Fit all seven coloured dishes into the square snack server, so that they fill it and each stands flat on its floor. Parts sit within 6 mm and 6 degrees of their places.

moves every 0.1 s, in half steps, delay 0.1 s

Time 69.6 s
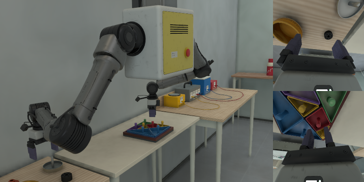C512 R521622667499600500515500599032e598546663 L400619512500600500558500581094e448574446

R500462500
R499482498
R500494500
hold
hold
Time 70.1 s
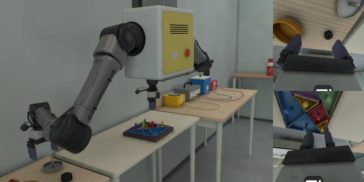C512 R521615667500600500515500599032e599543665 L400619512500600500558500581094e448574446

hold
hold
hold
hold
hold
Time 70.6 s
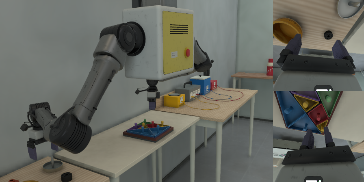C512 R521615667500600500515500599032e599543665 L400619512500600500558500581094e448574446

hold
hold
hold
hold
hold
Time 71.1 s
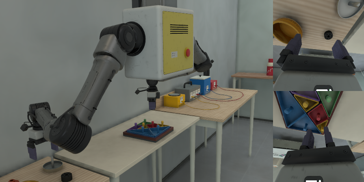C512 R521615667500600500515500599032e599543665 L400619512500600500558500581094e448574446

done
